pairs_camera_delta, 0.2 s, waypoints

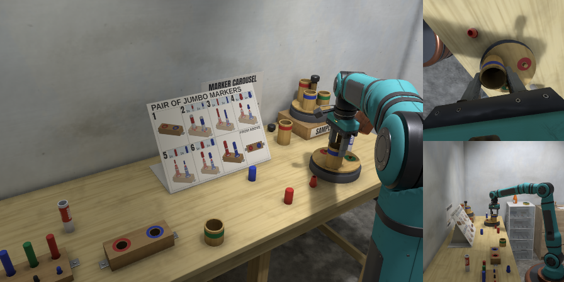R 422 26 1122, 0 87 49, -23 -48 85, 53. Camera 1483, 0 -87 -49

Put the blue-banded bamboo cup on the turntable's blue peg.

position x=+1 y=+0 z=-1 rotation rx=-0.1 ry=+0.0 rz=+0.0 grip=+14
